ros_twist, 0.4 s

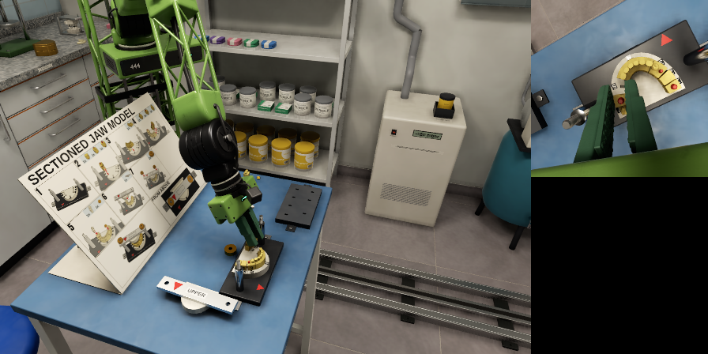R 1093 -153 919, 44 17 -88, 38 -93 1, 14. Base. Camera 1589 -490 1513, -67 48 -57, 59 81 -1

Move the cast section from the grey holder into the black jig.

twist: {linear: {x: -0.003, y: -0.005, z: -0.020}, angular: {x: 0.00, y: 0.00, z: 0.00}}
gripper: {position: 0.000}
cmd_vel: {linear: {x: 0.000, y: 0.000}, angular: {z: 0.000}}
